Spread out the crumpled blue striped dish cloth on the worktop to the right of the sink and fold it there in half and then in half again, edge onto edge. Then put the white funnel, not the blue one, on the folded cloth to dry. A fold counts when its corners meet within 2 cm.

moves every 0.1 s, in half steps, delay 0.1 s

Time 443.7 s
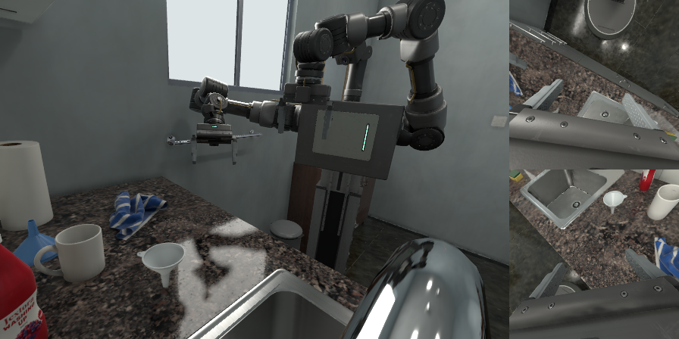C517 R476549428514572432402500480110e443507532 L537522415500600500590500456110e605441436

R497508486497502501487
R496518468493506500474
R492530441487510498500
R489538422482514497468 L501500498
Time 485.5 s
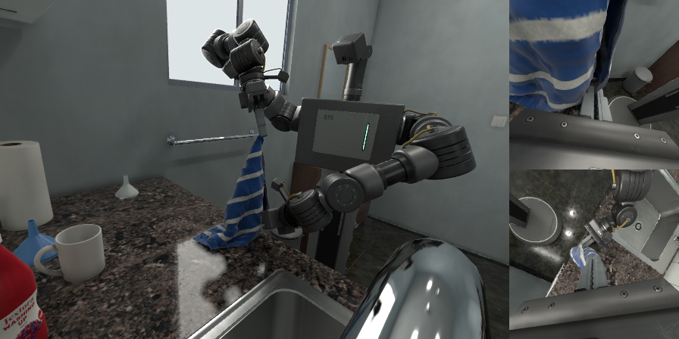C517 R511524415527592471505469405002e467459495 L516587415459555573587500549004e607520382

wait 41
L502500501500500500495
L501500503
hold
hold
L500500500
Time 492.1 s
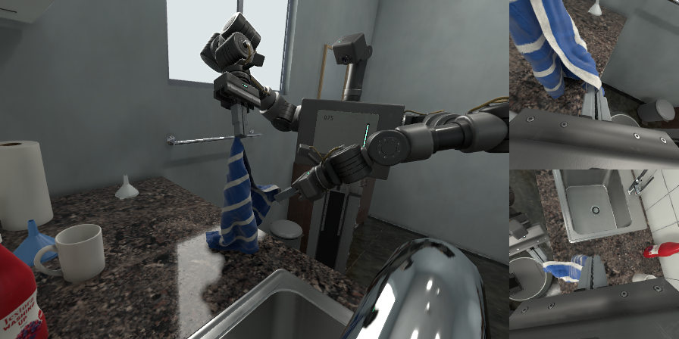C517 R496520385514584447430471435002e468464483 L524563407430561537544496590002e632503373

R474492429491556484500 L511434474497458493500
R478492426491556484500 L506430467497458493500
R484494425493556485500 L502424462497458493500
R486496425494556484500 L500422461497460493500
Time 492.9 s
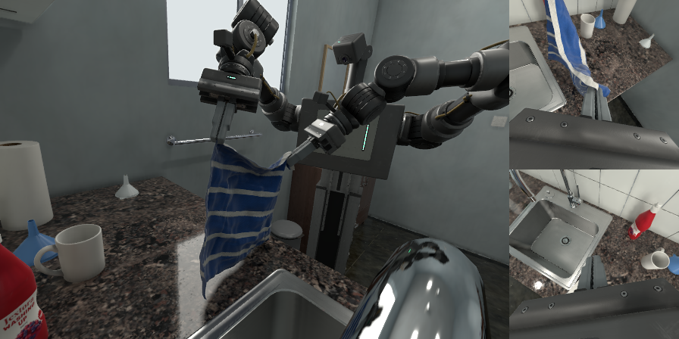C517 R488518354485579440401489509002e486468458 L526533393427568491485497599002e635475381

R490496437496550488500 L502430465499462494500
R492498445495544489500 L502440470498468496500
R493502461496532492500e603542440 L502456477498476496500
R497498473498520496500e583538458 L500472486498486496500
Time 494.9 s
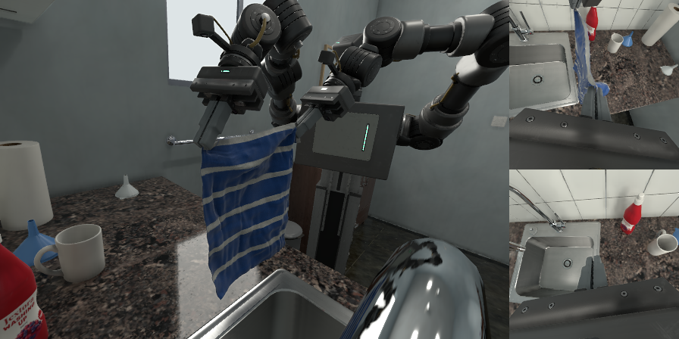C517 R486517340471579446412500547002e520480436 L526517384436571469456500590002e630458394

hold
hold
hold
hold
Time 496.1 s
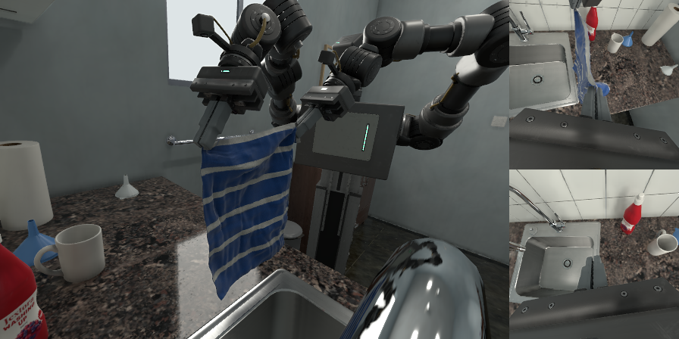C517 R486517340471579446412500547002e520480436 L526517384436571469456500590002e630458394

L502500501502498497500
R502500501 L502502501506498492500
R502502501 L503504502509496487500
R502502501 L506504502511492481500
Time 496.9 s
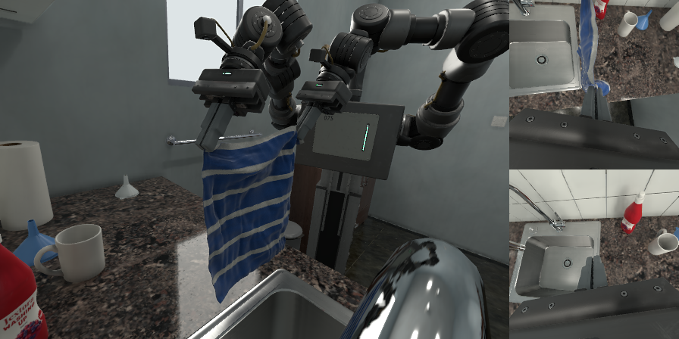C517 R487518340471579446412500547002e518479437 L528518385458587476448498585002e620456401

R504504501 L509504504516488470500
R504504501 L509504504517490473500
R503504502 L508502503515490474500
R503504499 L508502503513490477500
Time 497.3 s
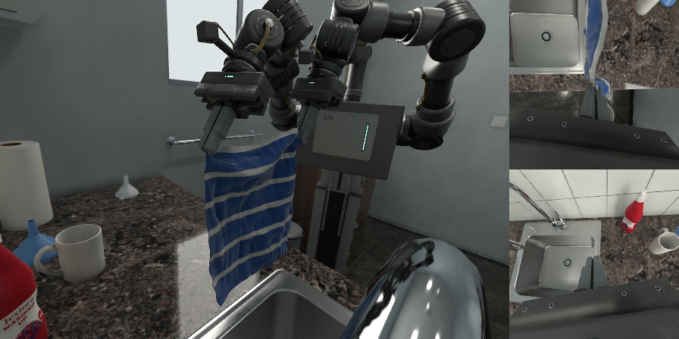C517 R487519340471579446412500547002e518479437 L530519385475596484442499582002e611455407

R503502499 L505502503509494484500
L504502501507496490500e476496525
L504500501
R502500501
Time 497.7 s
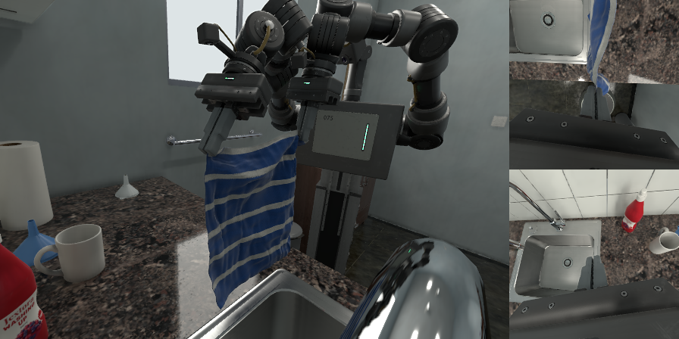C517 R488519340471579446412500547002e517478437 L531520386486599490439500579002e602455415

hold
hold
hold
hold
hold
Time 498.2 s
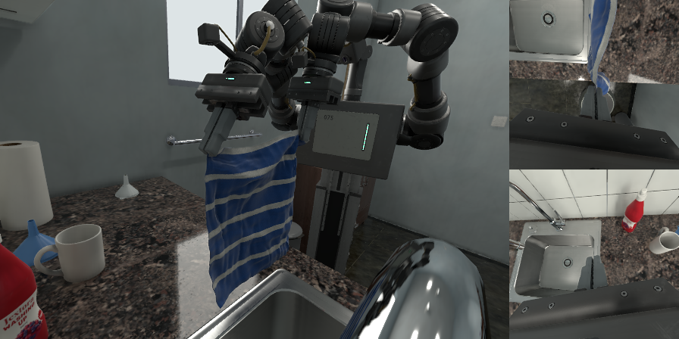C517 R488519340471579446412500547002e516478438 L531520386486599490439500579002e602455415

hold
hold
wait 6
R496508502500496500500 L498508503498504503500
R492518502497492501500 L493518507495508507500
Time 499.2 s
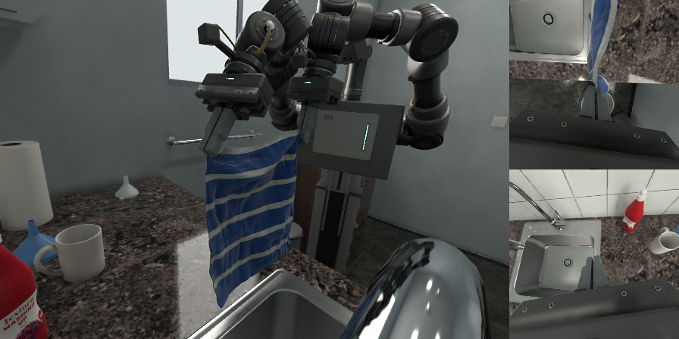C517 R488519340471579446412500547002e516478438 L531520386486598489439500579002e602455415

R483528500497486501500 L485528511492512512500
R476532500496480499500 L476534513489516516500
R465530498494480501500 L467530509489520519500
R459524493491482503500 L460524499490520518500
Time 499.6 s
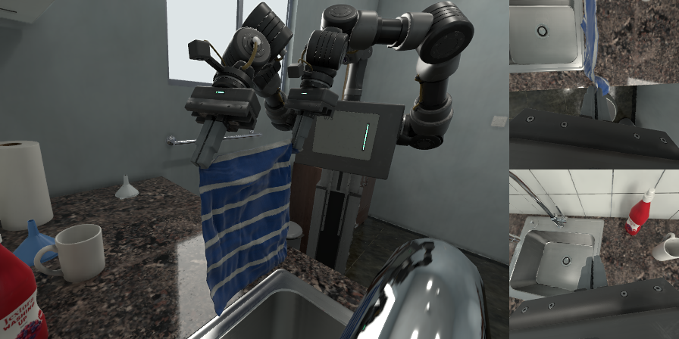C517 R484525340477578441407500537002e505478442 L528526388476596485447500585002e606457409

R454520490491484503500 L452520491491518516500
R449520489491486503500 L449518489493518514500
R449524496494490501500 L450522499494518513500
R449528506497492501500 L451528507495516511500
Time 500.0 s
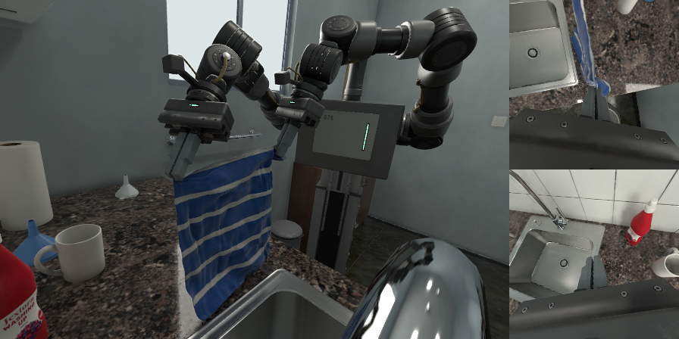C517 R473531338482573434404500526002e491483446 L516531387463591484460500592002e605462404

R450532516503496499500 L451532517496514509500
R454532521506498499500 L454532521497512508500
R464524517 L462526520498508506500
R474518513503500499500 L476518513499506504500
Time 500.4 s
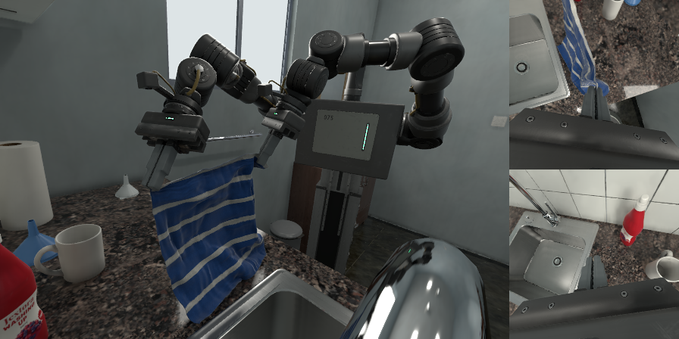C517 R464536341484575436403500524002e486486448 L508536390457589485468500595002e601466404

R488510506 L490510508
hold
L502500501
hold
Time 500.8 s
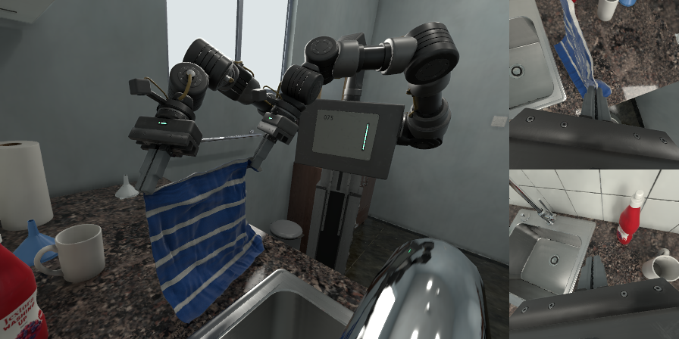C517 R462538342484576436403500524002e484487449 L505538391455588486469500595002e599469404

hold
R492512509501502498500 L493510510499502502500
R484526520503504499500 L485524519498504506500
R472544534506504499500 L471544531496508512500
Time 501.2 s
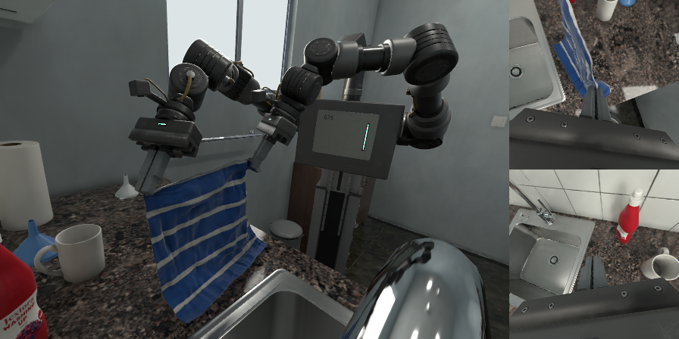C517 R461540344484576437403501525002e484487449 L504540392454588486470500595002e599469404

R460556543506506499500 L460556540497512518500
R455568551507506497500 L454566549496512519500
R455568551507506497500 L451566549496512519500
R455568551508508496500 L453568550496512519500
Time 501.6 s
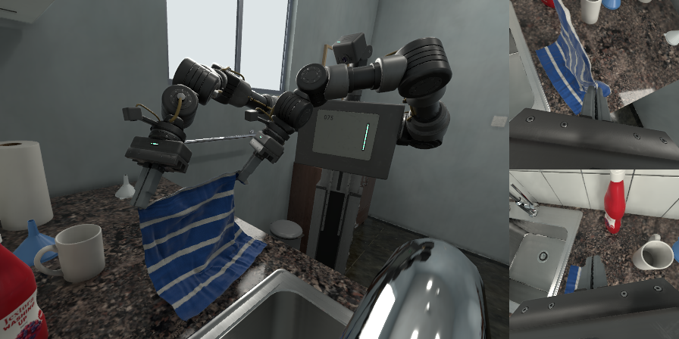C517 R453552353482579441404500529002e475490455 L496552400444582487477499597002e596477401

R456566553508508496500 L456568550498514520500
R456568553508508498500 L456568550498514520500
R456568553508506498500 L456566550495514521500e472562502
R456570553508506498500 L455566551495512521500
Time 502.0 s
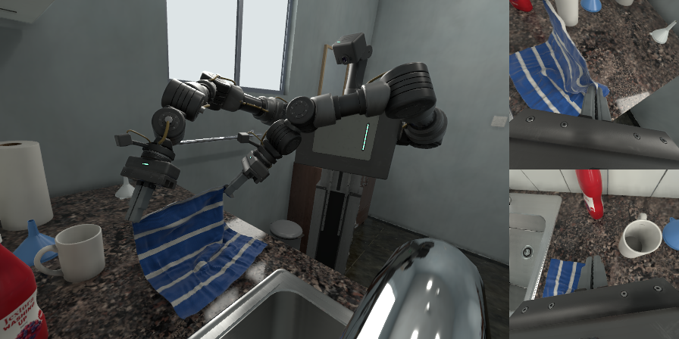C517 R443568365481583447406500535002e465498462 L486567412431572492488499599002e588493400

R458564551507508497500 L456564550496512519500
R461560549508510496500 L460562548497510518500e475584505
R465556547511510495500 L466556542499508516500e482588502
R469554544511510495500 L470552540500506514500e489592502
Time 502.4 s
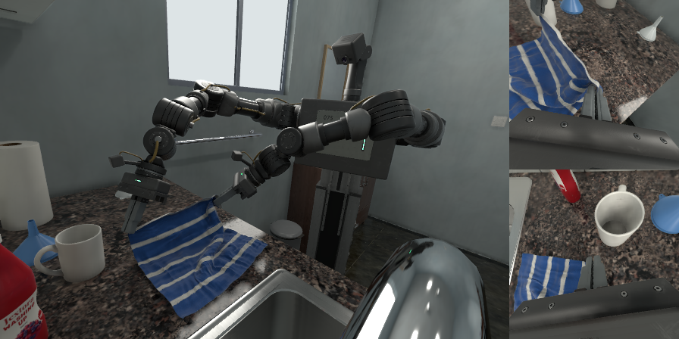C517 R434581375480586454409501541002e461504466 L477580422422563496494500600002e583509401

R470550543511512495500 L471550538499506512500e488586506
R470550543511512495500 L472550541499506512500e492584512
R472546541511512495500 L473546539499506512500e490578518
R477536533509508497500 L480536530500504510500e494562515
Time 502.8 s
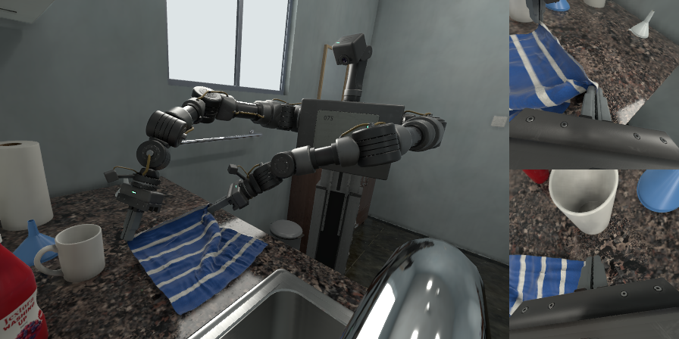C517 R429590383480590461412501547002e460508467 L472589429418557499498500600002e581522403

R487526523507506497500 L486524520500504507500e496542512
R494510508 L496512509e498522506
R501502503 L501504503
hold
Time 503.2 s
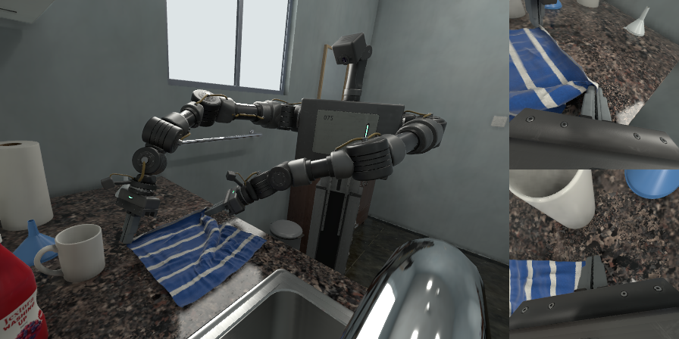C517 R426594387480592465414500551002e459511467 L469594432415553500500500600002e581532405

hold
R500500500
hold
R499500502
R499500502500500500510
R498500503500500500507
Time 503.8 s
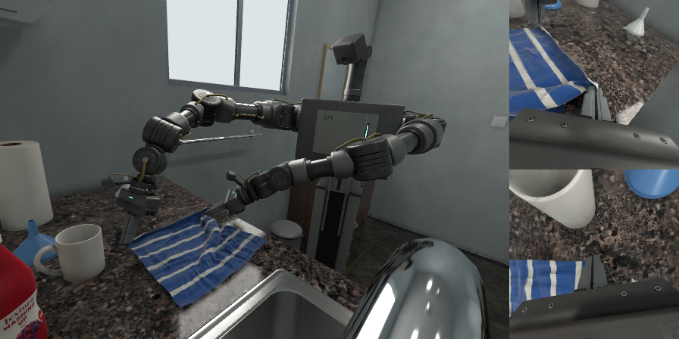C517 R426594387480592465414500551002e459511467 L469594432415553500500500600002e581532405

R496500502500500500515
R496500502
R498500503500500500515
R498500503
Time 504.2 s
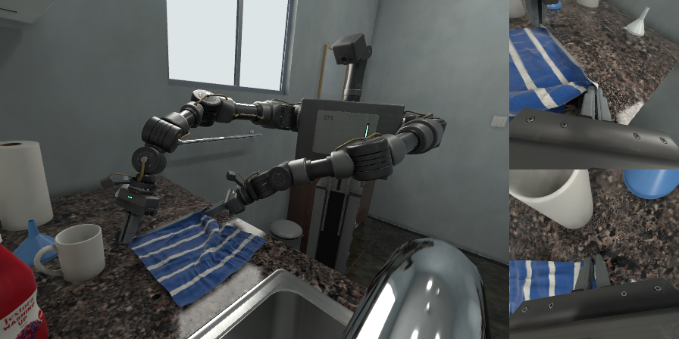C517 R425595388480592465414500550020e459511468 L469594432415553500500500600002e581532405

R493498507
R486498513
R483502517
R483506517
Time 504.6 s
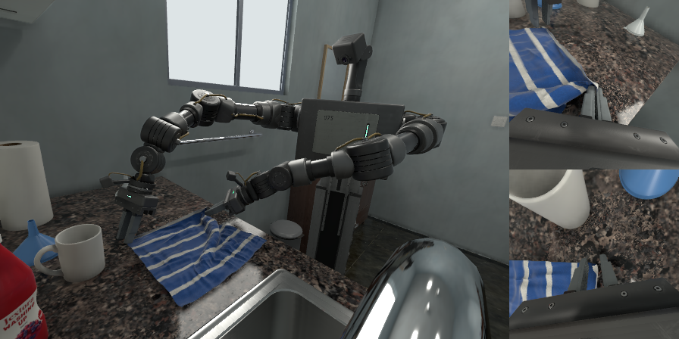C517 R424594389480592465414500550023e458511469 L469594432415553500500500600002e581532405

R486508513
R493510507
R498506503500500500505
R499498502
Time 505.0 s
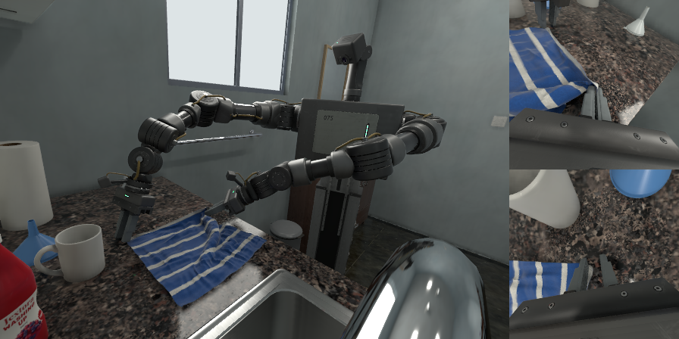C517 R421596392480592465414501550023e457512471 L469594432415553500500500600002e581532405

R499484502500500500511
R500462500
R506440495
R515426486
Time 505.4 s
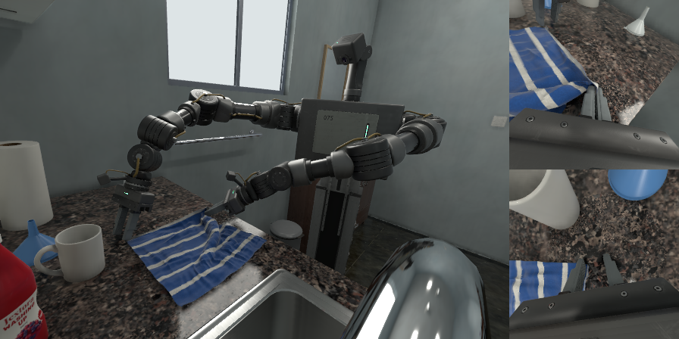C517 R421593392480592465414501551034e456510472 L469594432415553500500500600002e581532405

R520428482
R519444484
R512464489
R506484495
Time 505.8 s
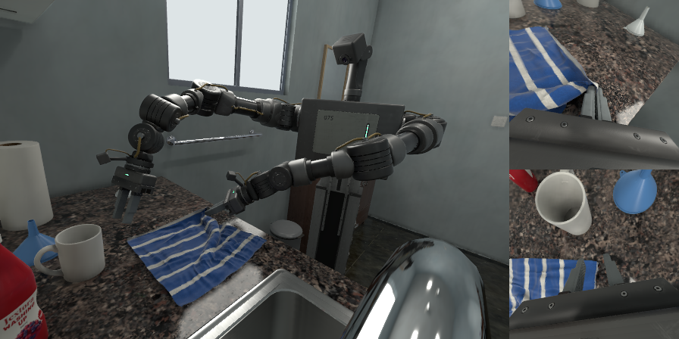C517 R424579389480591465414501550034e458502471 L469594432415553500500500600002e581532405

hold
hold
hold
R530500499503494499491 L500500500500498500500
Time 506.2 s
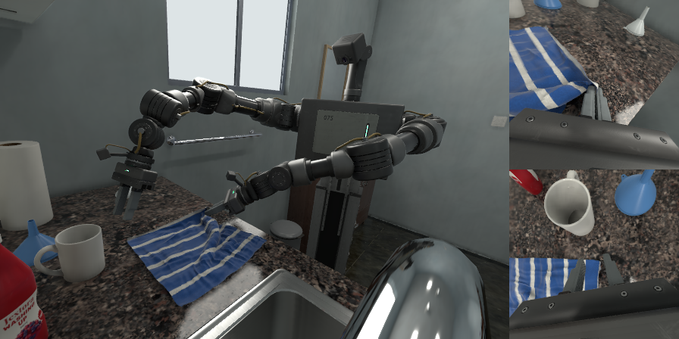C517 R425577388480591465414501550034e459501470 L469594432415553500500500600002e581532405

R563500497506488499482 L500498500500496500500
R594500497508484498500 L502498501500494500500
R612498497511482498476e515474489 L503496499500492500500e502512501
R620498495512478496500 L503496499500490500500
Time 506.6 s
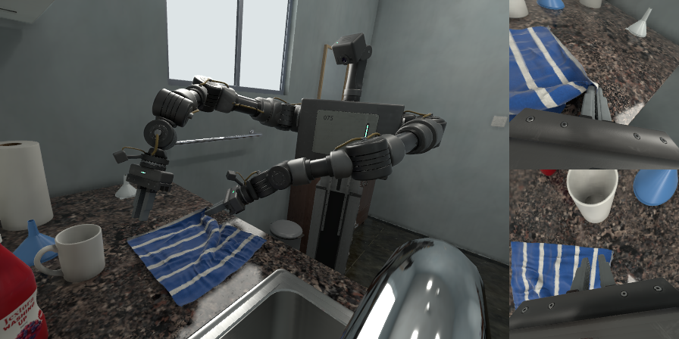C517 R439577388484593467410499543010e459499470 L469594432415553497497500600002e580532406

R619500497512478496495 L504498498500490500500
R619502497512478496500 L503498499500490500500
R616504500512478496500 L501498498500490500500
R615512509512478496500 L502496501500490500500
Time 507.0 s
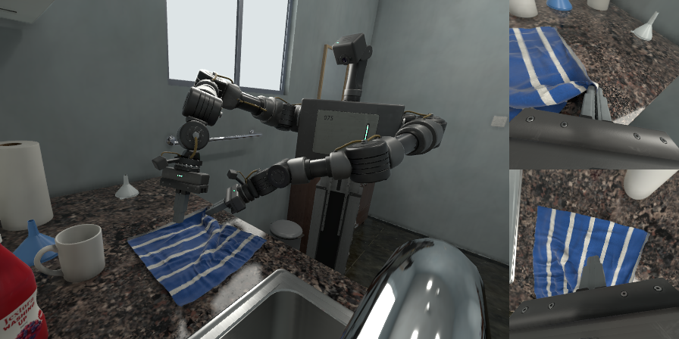C517 R463577387490596473404498528000e464495465 L470593432416553491490500599002e580534406

R616520519512478496500 L503496499500490500500
R615526526512478496500 L503496499500490500500
R610526527512480496500e528498471 L501498498500492500500
R612528529512480496500 L502498501500492500500
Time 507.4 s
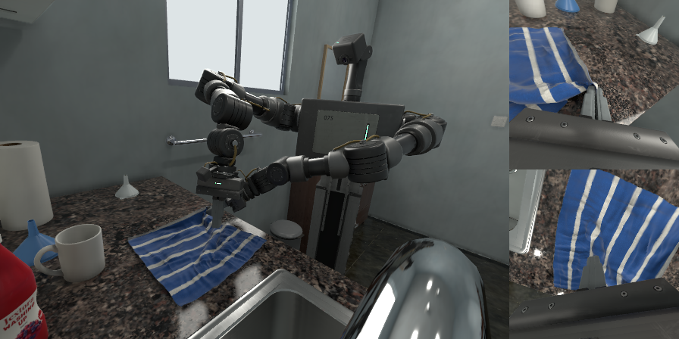C517 R490582392496598482401498511000e470494458 L470593432417553485482500598002e579534408

R610528527511478498500 L503496499499490502500e498514506
R601532526509480497500 L503496499499490502500e501524506
R583534521509484497500 L501498498500492500500
R551540514507490497500 L501498498500494500500
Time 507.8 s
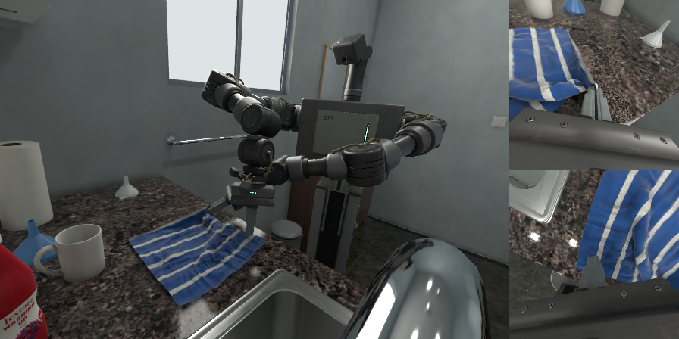C517 R510589397500599489400500497000e477496451 L470592432418553480476500597002e579537409

R519542504 L500500500
R502540501
R500532500
R505518496
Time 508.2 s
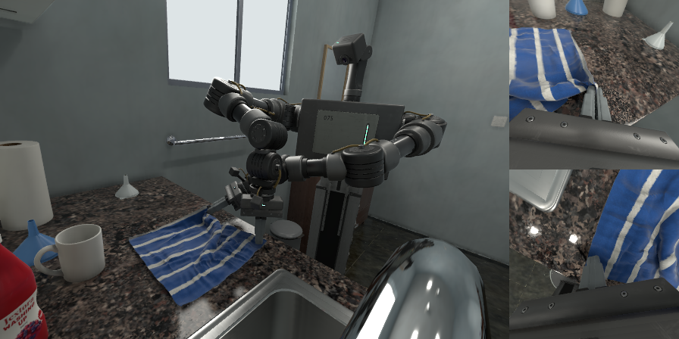C517 R513596398501599490400500495000e478501449 L470592432418553478475500597002e579538409

R514506490
R521506483
R524506480
R525506478
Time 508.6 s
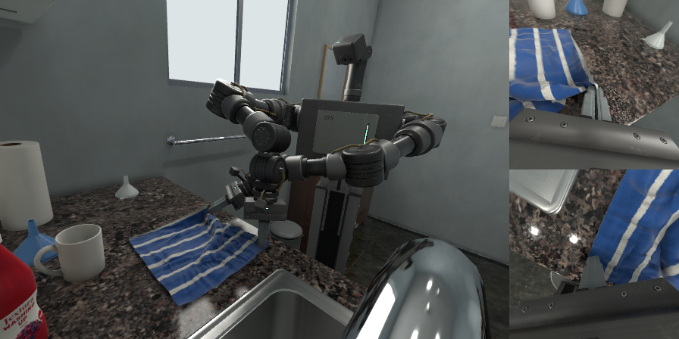C517 R516597396501599490400500495000e480502447 L470592432418553478475500597002e579538409

R525506481
R525506481
R525506481
R523506482
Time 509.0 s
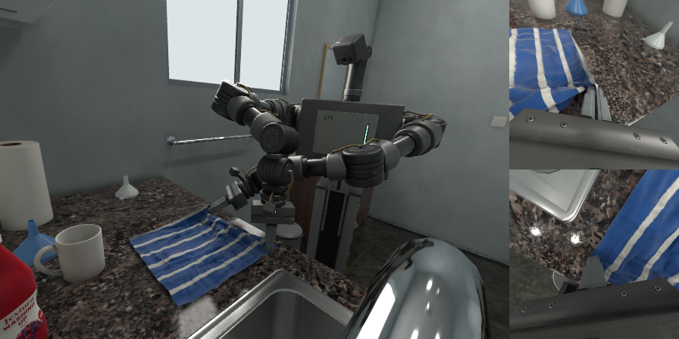C517 R521597392501599490400500495000e485503443 L470592432418553478475500597002e579538409

R519506484
R512506489
hold
hold
